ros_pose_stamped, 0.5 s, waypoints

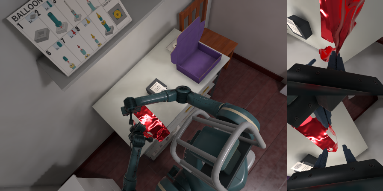R 552 56 199, 24 7 -97, 48 86 18, 47. L 486 94 152, 61 -27 -75, 4 95 -31, 2. Base. Camera 69 138 1247, 43 -19 -88, -70 -68 -20
right_pose: {position: {x: 0.5523, y: 0.0559, z: 0.1986}, orientation: {x: 0.255, y: 0.958, z: 0.067, w: 0.108}}
right_gripper: {position: 0.0475}
left_pose: {position: {x: 0.4863, y: 0.0940, z: 0.1522}, orientation: {x: -0.034, y: 0.934, z: -0.155, w: 0.321}}
left_gripper: {position: 0.0016}
base: {forward: 0.0000, left: 0.0000, turn_left: 0.000}

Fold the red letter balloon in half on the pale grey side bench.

right_pose: {position: {x: 0.5658, y: 0.0708, z: 0.1541}, orientation: {x: 0.260, y: 0.958, z: 0.040, w: 0.117}}
right_gripper: {position: 0.0445}
left_pose: {position: {x: 0.4863, y: 0.0941, z: 0.1523}, orientation: {x: -0.034, y: 0.934, z: -0.156, w: 0.321}}
left_gripper: {position: 0.0000}
base: {forward: 0.0001, left: 0.0001, turn_left: 0.000}
